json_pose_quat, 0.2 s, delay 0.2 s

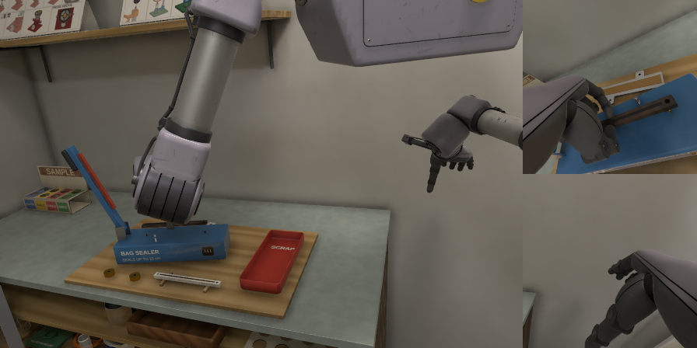R 304 -285 172, 33 -8 -94, 55 -79 26, 96, tips 15 -12 123, 26 105 124, 5 106 125, -16 106 122, -40 102 103. L 420 426 98, -1 0 -100, -100 1 1, 3, tips 15 -33 108, 22 -56 110, 5 -44 63, -12 -42 56, -28 -39 51. Base. Camera -562 318 570, 93 -14 -34, -18 -98 -9
{"right": {"position": [0.304, -0.285, 0.172], "rotation": [0.090, 0.936, 0.308, 0.147], "gripper": 0.096, "thumb": [0.015, -0.012, 0.123], "index": [0.026, 0.105, 0.124], "middle": [0.005, 0.106, 0.125], "ring": [-0.016, 0.106, 0.122], "little": [-0.040, 0.102, 0.103]}, "left": {"position": [0.420, 0.426, 0.098], "rotation": [0.000, 0.703, -0.711, -0.004], "gripper": 0.003, "thumb": [0.015, -0.033, 0.108], "index": [0.022, -0.056, 0.110], "middle": [0.005, -0.044, 0.063], "ring": [-0.012, -0.042, 0.056], "little": [-0.028, -0.039, 0.051]}, "base": [0.000, 0.000, 0.000]}

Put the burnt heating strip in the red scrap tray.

{"left": {"position": [0.393, 0.381, 0.114], "rotation": [0.003, 0.600, -0.800, -0.004], "gripper": 0.000, "thumb": [0.017, -0.040, 0.105], "index": [0.021, -0.049, 0.106], "middle": [0.005, -0.045, 0.063], "ring": [-0.012, -0.043, 0.055], "little": [-0.028, -0.040, 0.050]}}
